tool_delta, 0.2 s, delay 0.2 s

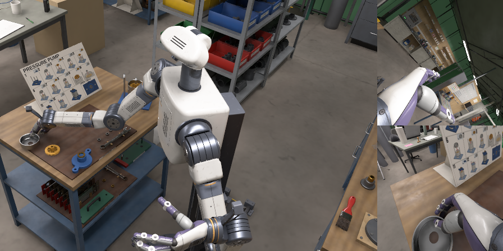R -650 1293 1396, -56 80 -19, -4 20 98, 9, tips 15 36 125, 24 60 125, 6 60 125, -10 40 66, -22 39 60. L -11 732 529, -90 -16 40, 41 -3 91, 96, tips 15 12 123, 21 -106 124, 4 -106 125, -13 -107 122, -28 -104 102. Base. Camera 1324, 7 63 77, 99 -11 0

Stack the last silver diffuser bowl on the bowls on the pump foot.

R500500500500500500491t500502499i500494500m500493500r500501500l500499499 L500500500 B500500500
